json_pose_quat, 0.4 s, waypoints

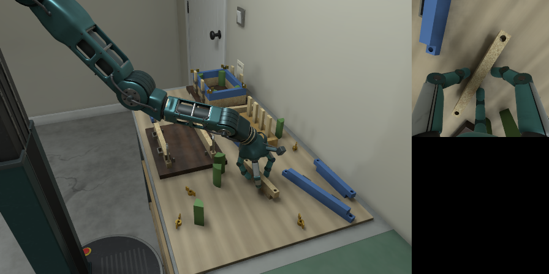R 594 -225 47, 15 -15 -98, -98 -14 -13, 46, tips 0 -31 153, 27 16 153, -27 16 153. Base. Camera 216 -878 709, 25 79 -56, 95 -31 -2
{"arm": {"position": [0.594, -0.225, 0.047], "rotation": [0.008, 0.749, -0.655, 0.105], "gripper": 0.046, "thumb": [0.000, -0.031, 0.153], "index": [0.027, 0.016, 0.153], "middle": [-0.027, 0.016, 0.153]}, "base": [0.000, 0.000, 0.000]}

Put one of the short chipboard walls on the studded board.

{"arm": {"gripper": 0.023, "thumb": [0.000, -0.017, 0.153], "index": [0.016, 0.009, 0.153], "middle": [-0.016, 0.010, 0.153]}}
